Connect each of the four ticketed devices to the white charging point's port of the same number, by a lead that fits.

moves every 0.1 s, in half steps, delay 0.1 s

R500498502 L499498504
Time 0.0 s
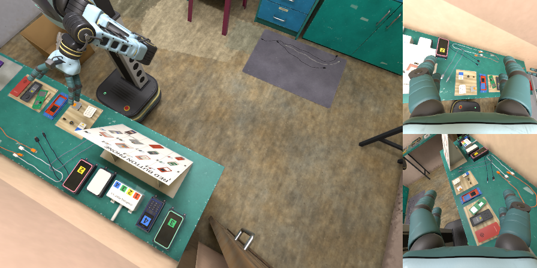C571 R270672396567551446427531438112t519434631i519566631m481566631r481434631e230684491 L382646344440559446420458543112t519566631i519434631m481434631r481566631e442676408

R500494502 L499494504
R499484504e500484500 L499482504e500484500
R499468504e500468500 L500466502e500468500
R499450504e500452500 L501448502e500450498
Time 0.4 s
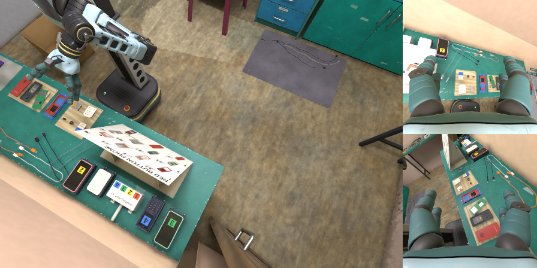C571 R270670396567551447427531438112t519434631i519566631m481566631r481434631e230684490 L382645344440559446420458543112t519566631i519434631m481434631r481566631e442676408

R501436504e499442496 L501436504e501440494
R501436502e499442496 L501436504e501438496
R500436502e499442496 L499436504e501440496
R500442502e500444498 L500442502e500444498
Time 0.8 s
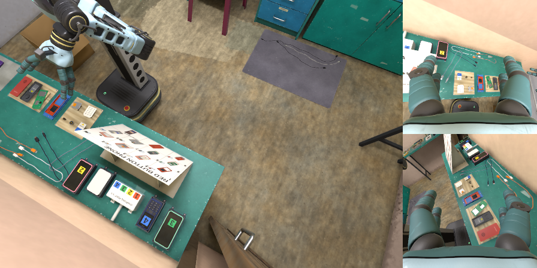C571 R271661397567551446427531439112t519434631i519566631m481566631r481434631e229675490 L382635345440559446420458543112t519566631i519434631m481434631r481566631e442667407

R500446502e500446500 L500444502e500446500
R499446504e500448500 L500446502e500446500
R499448504e500448500 L499448504e500448500
R499446504e500448500 L499446504e500448500
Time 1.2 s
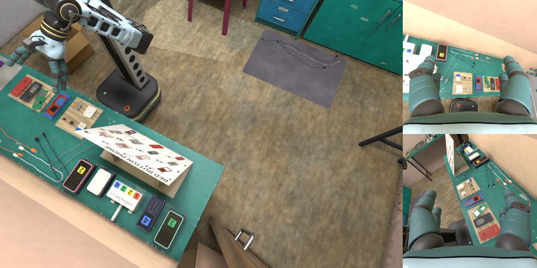C571 R270652396567551446427531438112t519434631i519566631m481566631r481434631e229666490 L382626344440559446420458543112t519566631i519434631m481434631r481566631e442658407

R500450502e502450500 L499450504e500450502
R501460502e503454505 L499460504e500456508
L501476502
hold
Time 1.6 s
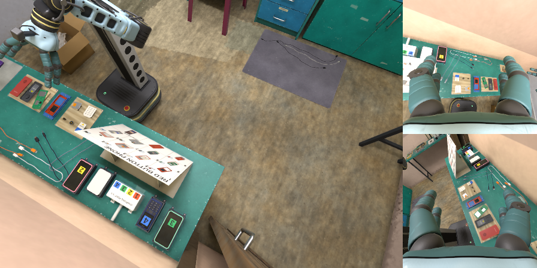C571 R271644396567551446427531438112t519434631i519566631m481566631r481434631e229658490 L381619344440559446420458543112t519566631i519434631m481434631r481566631e442650408

hold
L499496504
hold
R499498504
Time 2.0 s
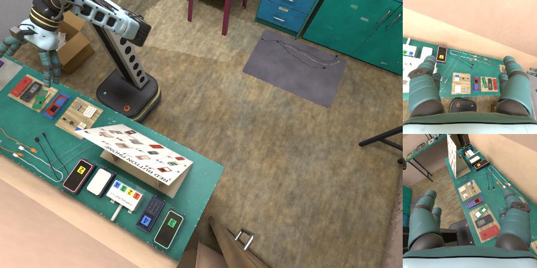C571 R271644396567551446427531438112t519434631i519566631m481566631r481434631e230656491 L382618344440559446420458543112t519566631i519434631m481434631r481566631e442648408

hold
R499498504 B500501500
B500505501
B500511501
B500517502
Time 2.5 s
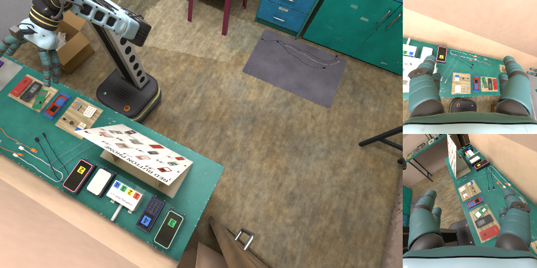C571 R271644396567551446428531438112t519434631i519566631m481566631r481434631e230656490 L382618344440559446420459543112t519566631i519434631m481434631r481566631e443648408

B501522503
B501528504
B501533504
B500538504
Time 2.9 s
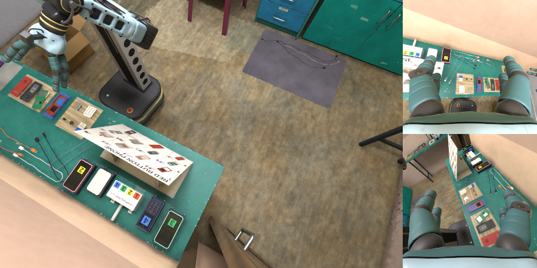C571 R279644390568551447428531438112t519434631i519566631m481566631r481434631e237656484 L390618339441559445420459542112t519566631i519434631m481434631r481566631e451648403

B501542505
B501547506
B501550506
B501554506
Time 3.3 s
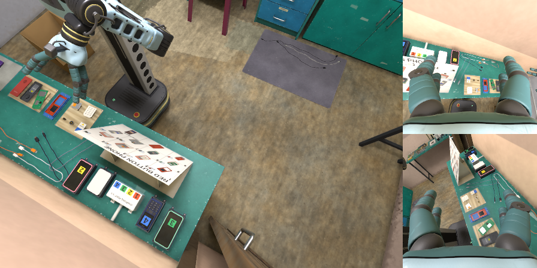C571 R295643379568551448429531437112t519434631i519566631m481566631r481434631e252656471 L407618329442559444419459541112t519566631i519434631m481434631r481566631e467648394

B501557507
B501560507
B501562508
B501564508
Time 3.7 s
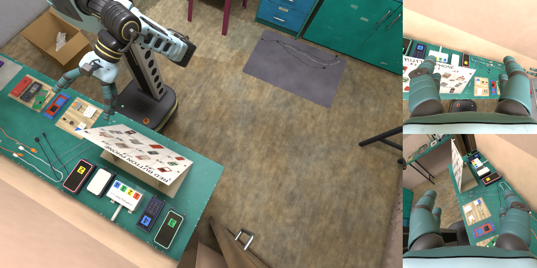C571 R317644363569551449430531435112t519434631i519566631m481566631r481434631e272656455 L430618316443559443418459540112t519566631i519434631m481434631r481566631e488648382

B501565508
B501566508
B501566508
B501566508
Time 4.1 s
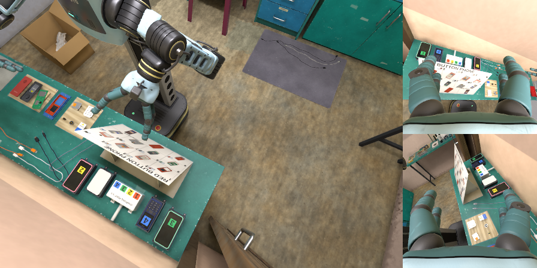C571 R343644346571551451432531434112t519434631i519566631m481566631r481434631e296656437 L457618301444559442417458538112t519566631i519434631m481434631r481566631e513648369

B501565508
B501564508
B501562507
B501560507
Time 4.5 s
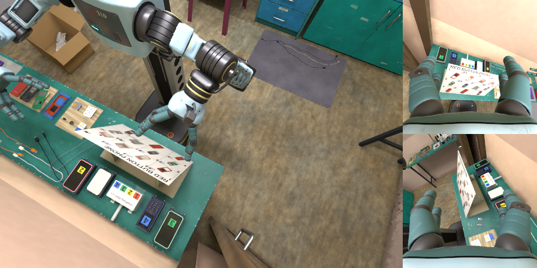C571 R369644329572551453433531432112t519434631i519566631m481566631r481434631e320656419 L485618287445559441416458536112t519566631i519434631m481434631r481566631e539648357

L497498503 B501558507
B501554507
B501550506
B500547505
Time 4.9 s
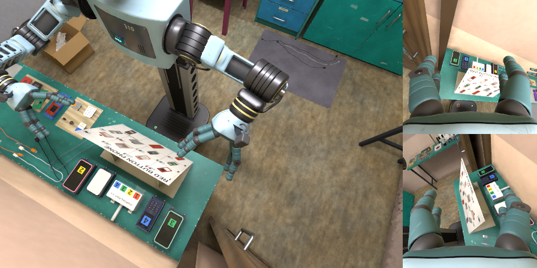C571 R393643315573551454435531431112t519434631i519566631m481566631r481434631e341656404 L509618275447559440416458534112t519566631i519434631m481434631r481566631e562648346

B500543505
B501538505
B501532504
B501527503
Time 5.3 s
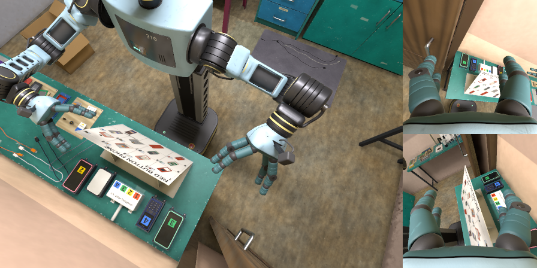C571 R411643305573551456436531430112t519434631i519566631m481566631r481434631e358656393 L528618267447559439415458533112t519566631i519434631m481434631r481566631e579648338

B500522503
B500517502
B500511501
B500505501
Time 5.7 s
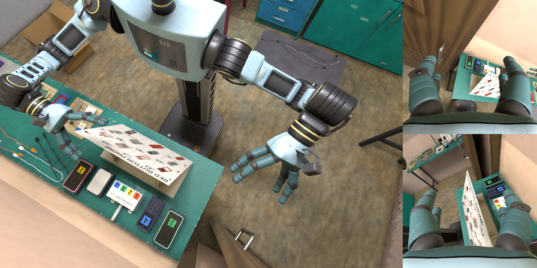C571 R420644299574551456437531429112t519434631i519566631m481566631r481434631e366656387 L537618263448559438415458532112t519566631i519434631m481434631r481566631e588648334

hold
hold
hold
hold
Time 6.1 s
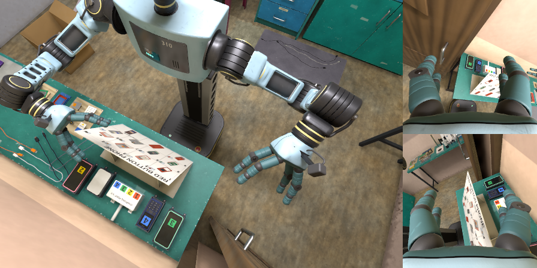C571 R421644299574551456437531429112t519434631i519566631m481566631r481434631e368656386 L538618262448559438415458532112t519566631i519434631m481434631r481566631e590648334

hold
hold
hold
hold
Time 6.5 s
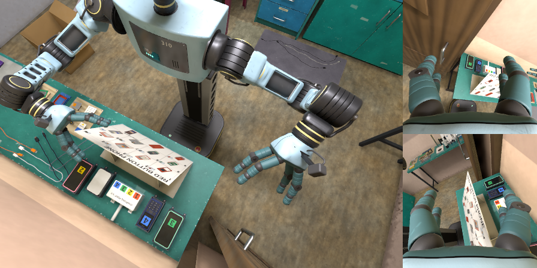C571 R421643298574551456437531429112t519434631i519566631m481566631r481434631e368656386 L539618262448559438415458532112t519566631i519434631m481434631r481566631e590648334

R491500504t500508500i500492500m500492500r500508500 L493504504500504500500t500492500i500509500m500509500r500491500
R480500505499500496500t500512500i500488500m500488500r500512500 L486512507502510499500t500488500i500512500m500512500r500488500
R452502511500502492500t500511500 L470534513505522497500t500488500i500512500m500512500r500488500
R422506514499502487500t500511499i500489499m500489499r500511499 L452554521507534498500t500489500i500511500m500511500r500489500
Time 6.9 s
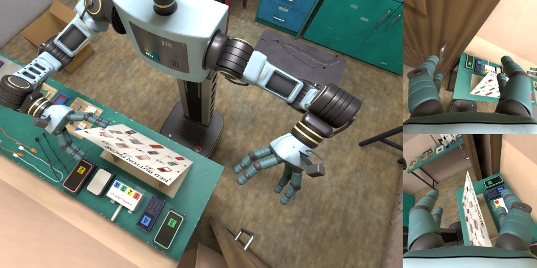C571 R420644299574551456437531429103t519441632i519560632m481560632r481440632e368656387 L538619263447559439415458533103t519559631i519440632m481440632r481560632e590649334

R397508518500502484500t500511500i500489500m500489500r500511500 L436572528508546500500t500489500i500511500m500511500r500489500
R380510520498502481500t500511500i500489500m500489500r500511500 L425582531508554502500t500489500i500511500m500511500r500489500
R374510521499502479500t500512500i500488500m500488500r500512500 L420588532507558504500t500489500i500511500m500511500r500489500
R369512522499502479500t500512500i500489500m500489500r500511500 L419592530507558506500t500489500i500511500m500511500r500489500
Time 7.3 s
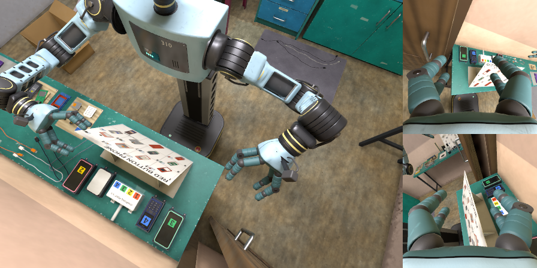C571 R406645301578544455439536430077t519454631i519547631m481547631r481453631e366657392 L528630266436562455424457550077t519546631i519453631m481453631r481547631e589652336

R373514523499502479500t500512500i500489500m500489500r500511500 L419592528504558509500t500489500i500511500m500511500r500489500
R381518525499502479500t500510500i500488500m500488500r500512500 L420592526503556511500t500489500i500511500m500511500r500489500e496510501
R410534530500502484500t500505500i500494500m500494500r500510500 L420592524501554515500t500495500i500510500m500510500r500490500e495506495
R442554537501502488500t500504500i500495500m500495500r500505500 L423592520500552516500t500495500i500505500m500505500r500495500
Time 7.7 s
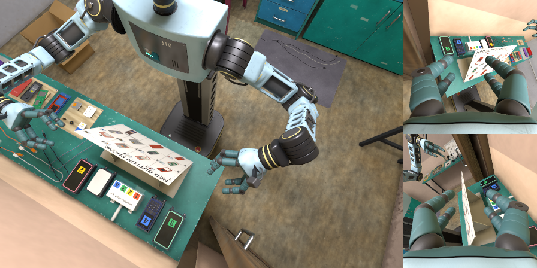C571 R385647304582534454443543430051t519468631i519535631m481535631r481465631e365657395 L515645271423560480446453570051t519533631i519465631m481465631r481535631e587656337

R481578545t500503499i500496499m500496499r500504499 L424594517498550518500t500496499i500504499m500504499r500496499
R508596551t500510498i500485497m500485497r500513497 L427594513498548518500t500489497i500514496m500514496r500486496
R526606556t500503499i500495499m500495499r500506499 L427594511495546519500t500499500i500502500m500502500r500498500
R533610558t500498500i500500501m500500501r500499500 L430596510495544519500
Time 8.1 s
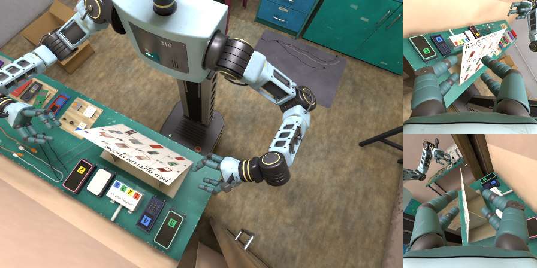C571 R379658310583530453444546431038t519474630i519528631m481528631r481473631e366660402 L501660274415552504473449582037t519526630i519473631m481473631r481527631e586656334

R535610558t500495501i500505501m500505501 L435598507495542521500t500505501
R535612558r500495501 L441600506495540521500
R536610556 L445602505493538521500
R536606554 L449602508493534521500
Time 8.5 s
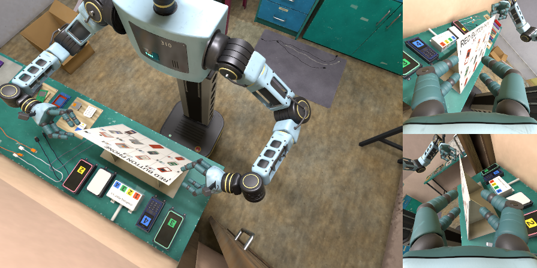C571 R384676319583530453444546431039t519472631i519527631m481527631r481473631e371666414 L490675275413542525500450586039t519528631i519473631m481473631r481527631e580660326

R539594544 L454592513493530519500
R541578535 L460578519494524515500
R542558521e518512519 L467562527498518510500
R543544508e514510512 L474548531501512506500
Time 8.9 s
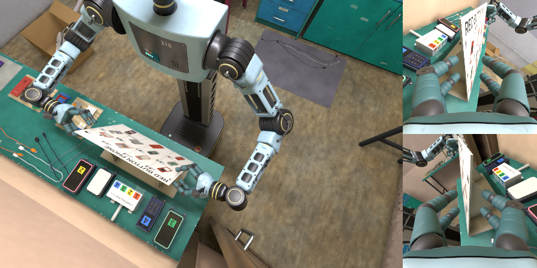C571 R390692326583530453444546431040t519472631i519528631m481528631r481472631e376670422 L483691277414533539521454586039t519528631i519472631m481472631r481528631e569669322

R543532502 L479538534
R537526499 L482532531501506502500
R529518501 L488522524
R518512500 L492514517
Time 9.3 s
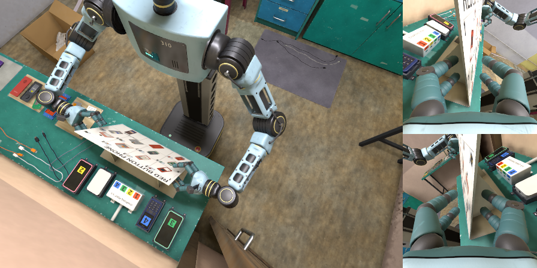C571 R397698327583530454445546431040t519472631i519528631m481528631r481472631e378672424 L478698282416530544528454584039t519528631i519472631m481472631r481528631e565673323

hold
hold
hold
hold
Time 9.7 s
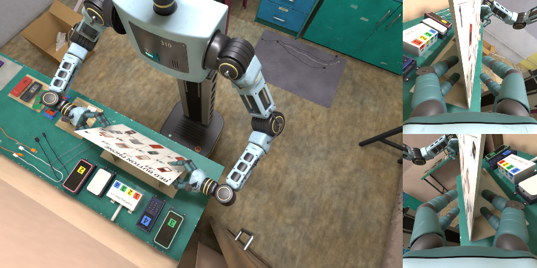C571 R399700327583530454445546431040t519472631i519528631m481528631r481472631e379673424 L477700284416530545529454584039t519528631i519472631m481472631r481528631e565673323

hold
hold
R503498503
L501498502
hold
hold
L501500502
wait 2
Rt500505500i500495500m500495500r500505500 Lt500496501i500506500m500506500r500494500
hold
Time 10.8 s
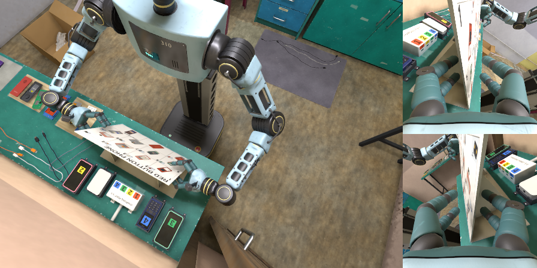C571 R399700327583530454445546431040t519472631i519528631m481528631r481472631e379673424 L477700284416530545529454584039t519528631i519472631m481472631r481528631e565673323

Rr500505500 Lt500495500
Rt500505500i500495500m500495500r500505500 Lt500494500i500506500m500506500r500494500
Rt500504500i500495500m500495500r500505500 Lt500494500i500506500m500506500r500494500
Rt500504500r500505500 Lt500494500i500506500m500506500r500494500
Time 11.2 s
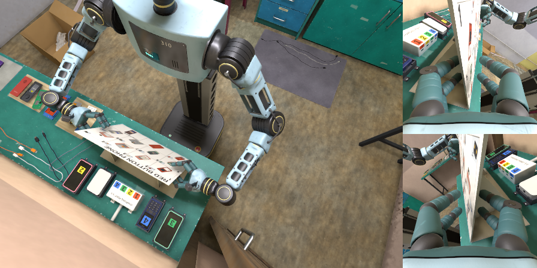C571 R399700327583530454445546431030t519477631i519523631m481523631r481477631e379673424 L477700284416530545529454584028t519523631i519478631m481478631r481522631e565673323

Rt500504500i500495500m500495500r500505500 Lt500494500i500506500m500506500r500494500
Rt500504500i500495500m500495500r500505500 Lt500494500i500506500m500506500r500494500
Rt500504500r500505500 Lt500494500i500506500m500506500r500494500
Rt500504500i500495500m500495500r500505500 Lt500494500i500506500m500506500r500494500
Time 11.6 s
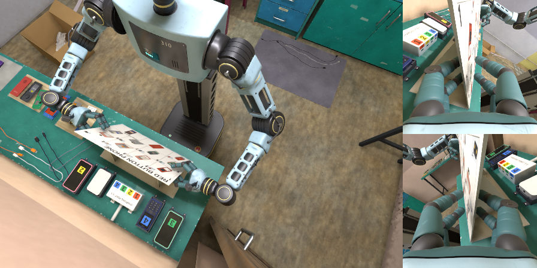C571 R399700327583530454445546431019t519483631i519517631m481517631r481483631e379673424 L477700284416530545529454584014t519515631i519485631m481485631r481515631e565673323

Rt500504500i500495500m500495500r500505500 Lt500494500i500506500m500506500r500494500
Rt500504500r500505500 Lt500494500i500506500m500500499r500494500
Rt500504500i500495500m500495500r500505500 Lt500494500i500501500r500494500
Rt500504500i500495500m500495500r500505500 Lt500497498i500506497m500506497r500495497
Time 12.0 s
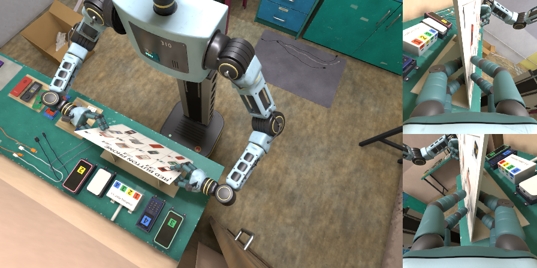C571 R399700327583530454445546431009t519487631i519512631m481512631r481489631e379673424 L477700284416530545529454584001t519508632i519491632m481490632r481508631e565673323

Rt500504500i500495500m500498500r500505500 Lt500494496i500513493m500513495r500490494
Rt500504500i500495500m500501500r500505500 Lt500492494i500519489m500519492r500486491
Rt500505500i500500499r500500499 Li500517491m500516493
Rt500501499i500496498m500496498r500504498 Li500516492m500514494r500486493
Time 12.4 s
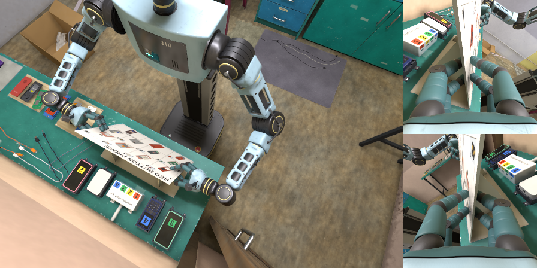C571 R399700327583530454445546431001t519492631i519509632m481510631r481493632e379673424 L477700284416530545529454584000t519506630i519492631m481492630r481506630e565673323

Rt500504497i500489495m500489496r500509495
Rt500507496i500482492m500483493r500515493
R500496502t500509495i500482491r500516492 L501496502
R500494502t500509496i500484492 L501492502
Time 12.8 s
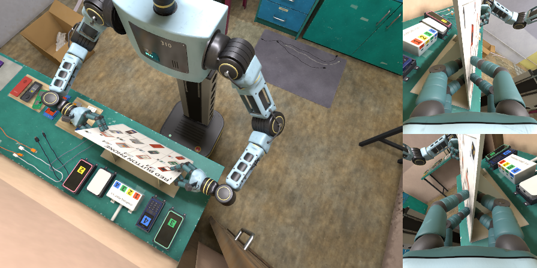C571 R399700327583530454445546431000t519493630i519507631m481508631r481494631e379673424 L477700284416530545529454584000t519506630i519492630m481492630r481506630e565673323

R500490502 L501490502
R500488502 L502488500
R499486504m500485493 L502488500
R501486504 L502486500
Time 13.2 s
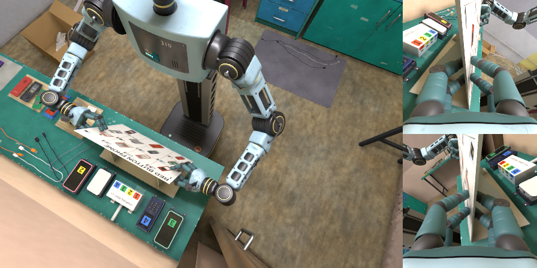C571 R399699327583530454445546431000t519493630i519507631m481508631r481494630e379672424 L477699284416530545529454584000t519507630i519493630m481492630r481506630e565673323

R501488504 L501488502
hold
Lt500492497i500515493m500516492r500487494
hold
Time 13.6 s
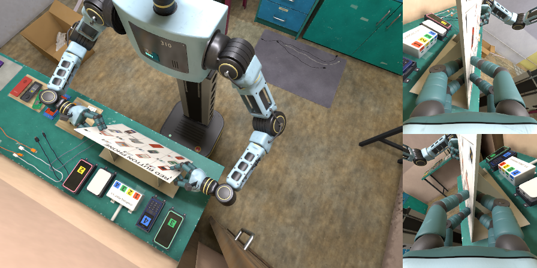C571 R399697327583530454445546431000t519494630i519507631m481509631r481495630e378672425 L477697284416530545529454584000t519506630i519492631m481491631r481505630e565673323

hold
R503488505 L503486505
R504476509 L506476510
R505468512 L507468512
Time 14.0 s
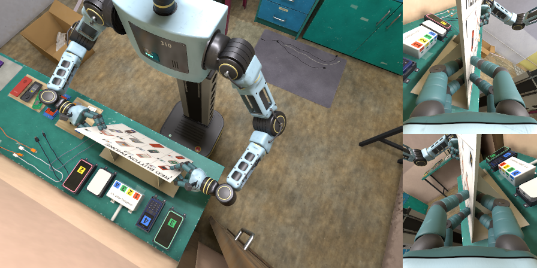C571 R399696327583530454445546431000t519494630i519507631m481509631r481495630e378672425 L477696284416530545529454584000t518506630i519492631m481491631r481505630e566673323

R507466512 L507466514
R506476510 L506476510
R504486507 L503484505
Rt500508497m500484492r500514493 L501492502
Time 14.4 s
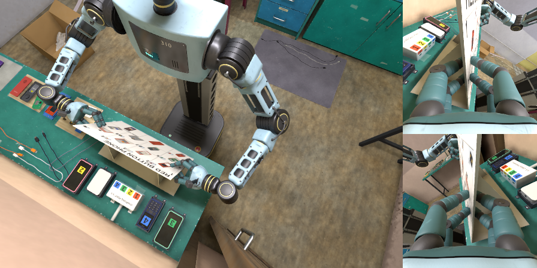C571 R400692329583530454444546431000t519494630i519507631m481509631r481495630e377670427 L478692286416530545529454584000t518506630i519492631m481491631r481505630e568671324

R500496502
L501498502
Lm500517491r500488494
B500501502
R501498502 B500503506
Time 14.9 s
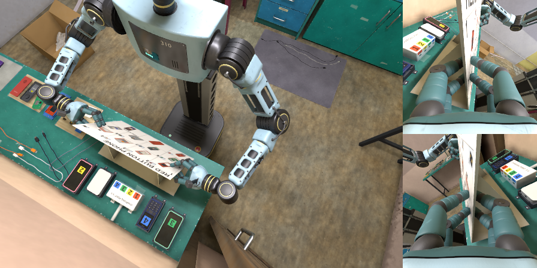C571 R400692329583530454445546431000t518494630i519507631m481509631r481495630e377670427 L478691286416530545529454584000t518506630i519492631m481491631r481505630e568671324

B499505512
B498509520
B498512527
B497515533
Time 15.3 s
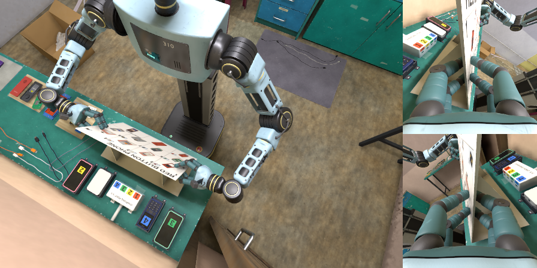C571 R404692325585530457447546429000t518494630i519507631m481509631r481495630e378670423 L484691285415530542526454585000t518506630i519492631m481492631r481505630e573671326

B497517539
B496520545
B496523551
B495526556
